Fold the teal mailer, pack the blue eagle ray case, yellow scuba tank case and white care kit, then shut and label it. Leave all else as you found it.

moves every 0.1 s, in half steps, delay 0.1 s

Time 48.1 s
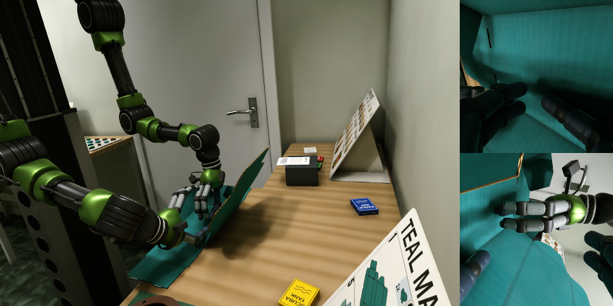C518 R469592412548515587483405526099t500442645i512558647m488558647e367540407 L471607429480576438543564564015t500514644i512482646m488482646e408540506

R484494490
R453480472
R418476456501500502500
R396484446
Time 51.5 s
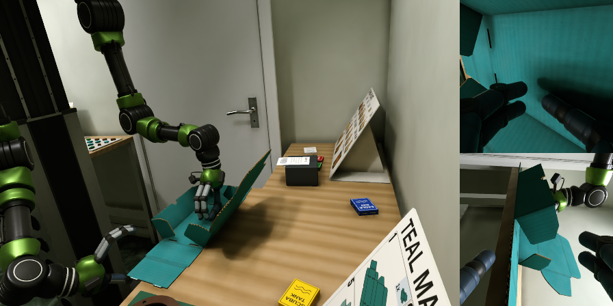C518 R428605397578490562485401504088t500447645i512552647m488552647e347541422 L471606429481576438543564564015t500514644i512482646m488482646e409540506

R504500503
hold
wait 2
R521500501
R538500501
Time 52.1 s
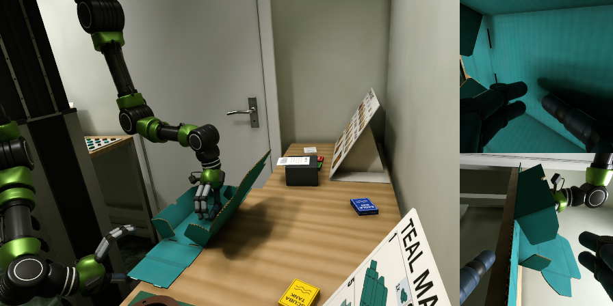C518 R428605398578491562485401504088t500447645i512552647m488552647e347541423 L471606429481576438543564564015t500514644i512482646m488482646e409540506

R551500499
R551498499
R535482498499500498500
R518466500
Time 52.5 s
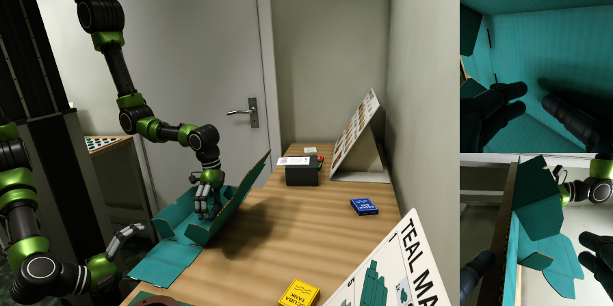C518 R435605397577490563485401504088t500447645i512552647m488552647e348542419 L471606429481576438543564564015t500514644i512482646m488482646e409540506

R504452500500494491500
R503448501503488487500
R514450497503478483500
R529456495502472486500
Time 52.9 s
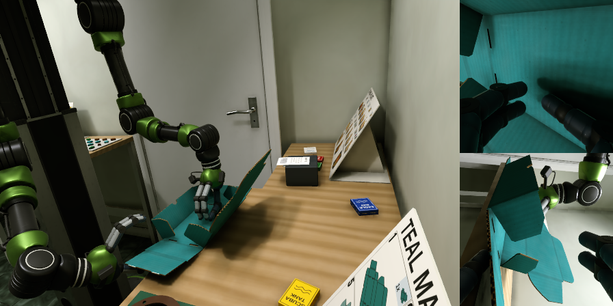C518 R436596397573485567478402502091t500444645i512552647m488552647e349542419 L471606429481576438543564564015t500514644i512482646m488482646e409540506

R542462495500468487500t500504501
R547468499499466489500
R540472509497464490500t500505501
R533474522494462492500
